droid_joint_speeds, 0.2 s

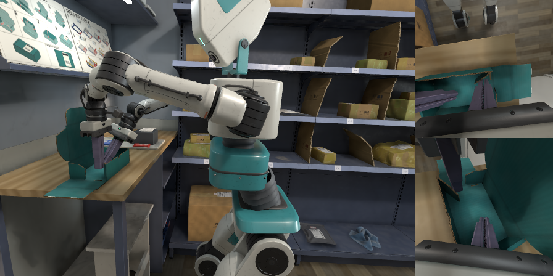R joints 98 40 -110 98 -94 42 -1, 573 -94 20, 38 40 -83, 85 -51 14, 3. L joints 106 5 -113 66 114 -78 56, 536 18 51, 1 0 -100, -2 100 0, 3. Torso joints 309. Base. Camera 119 782 339, 4 -98 -21, -100 -5 4

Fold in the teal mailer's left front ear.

[0.00, 0.00, 0.00, 0.00, 0.00, 0.00, 0.00, 0.95, 0.20, 0.22, 0.11, 0.23, -0.05, -0.06, -0.56, 0.67, 0.002, 0.000, 0.000, 0.00]
